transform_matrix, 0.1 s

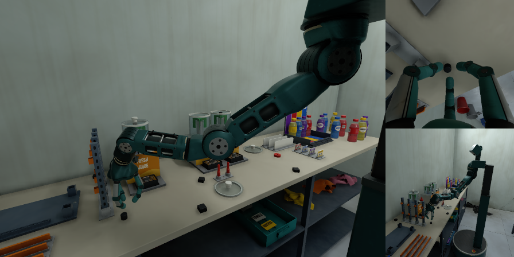R 421 487 59, -5 1 -100, -92 -38 4, 32, tips 0 -25 152, 21 12 152, -21 12 152. Base. Camera -184 528 452, 86 -45 -24, -47 -88 -4
matrix: 0.378 -0.924 -0.046 0.421 -0.925 -0.379 0.014 0.487 -0.030 0.037 -0.999 0.059; gripper: 0.032; thumb: 0.000 -0.025 0.152; index: 0.021 0.012 0.152; middle: -0.021 0.012 0.152
base: 0.000 0.000 0.000

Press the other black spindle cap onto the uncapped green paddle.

matrix: 0.403 -0.915 0.013 0.412 -0.915 -0.402 0.026 0.506 -0.019 -0.022 -1.000 0.045; gripper: 0.033; index: 0.022 0.013 0.153
